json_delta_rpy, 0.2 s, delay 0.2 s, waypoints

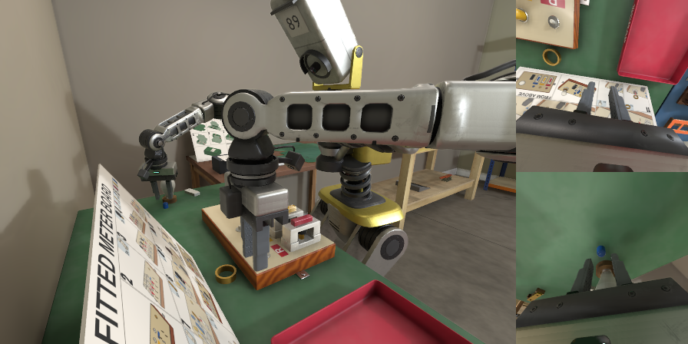R 558 -217 849, -4 -20 -98, 98 -18 0, 34. L 379 351 951, 0 0 -100, -18 98 0, 27. Base. Camera 462 669 1183, -26 -92 -29, -96 28 -2

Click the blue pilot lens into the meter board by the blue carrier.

{"right": {"position": {"x": 0.0, "y": -0.1, "z": -25.2}}, "left": {"rotation": {"roll": 0.0, "pitch": -0.2, "yaw": 0.1}}, "base": {"forward": -0.2, "left": 0.0, "turn_left": 0.0}}
